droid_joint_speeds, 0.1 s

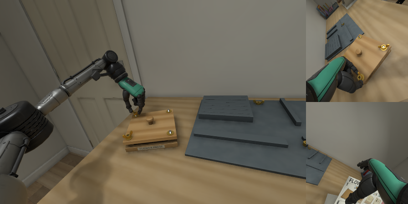R joints 134 84 -55 118 -94 91 -147, 449 -341 338, 43 0 -90, 90 0 43, 96, tips 15 -12 123, 21 106 124, 4 106 125, -13 107 122, -28 104 102. L joints 124 69 -93 66 115 -97 -74, 543 472 73, -5 20 -98, -27 94 20, 10, tips 16 -29 125, 15 -65 126, 6 -43 73, -10 -40 66, -22 -39 60. Torso joints 114. Base. Head 39 11. Camera 216 59 334, 67 62 -42, 60 -78 -19

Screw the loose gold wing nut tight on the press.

[0.00, 0.01, 0.01, 0.01, 0.01, 0.00, 0.00, 0.00, 0.000, 0.000, 0.000, 0.000, 0.000, 0.000, 0.000, 0.000, 0.000, 0.000, 0.000, 0.000, 0.000, 0.000, 0.000, -0.11, -0.26, 0.10, -0.30, -0.05, -0.51, -1.10, 0.91, 0.000, 0.000, 0.000, 0.000, 0.000, 0.000, 0.000, 0.000, 0.000, 0.000, 0.000, 0.000, 0.000, 0.000, 0.000, 0.002, 0.000, 0.000, 0.00, 0.00, 0.00]
